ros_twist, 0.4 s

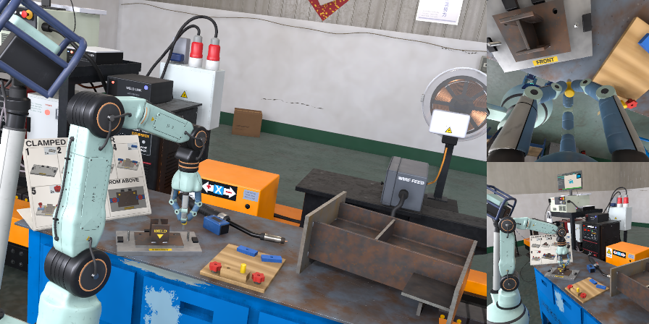R 334 -92 1037, 0 -1 -100, -8 -100 1, 10, tips 0 -10 147, 12 7 146, -13 8 146. Base. Camera -982 -718 1624, 91 32 -26, 36 -92 13

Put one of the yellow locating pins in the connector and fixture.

twist: {linear: {x: 0.047, y: 0.232, z: 0.001}, angular: {x: 0.00, y: 0.01, z: 0.49}}
gripper: {position: 0.000}
thumb: {thumb_x: 0.000, thumb_y: 0.000, thumb_z: 0.000}
index: {index_x: 0.000, index_y: 0.000, index_z: 0.000}
middle: {middle_x: 0.000, middle_y: 0.000, middle_z: 0.000}
cmd_vel: {linear: {x: 0.000, y: 0.000}, angular: {z: 0.000}}
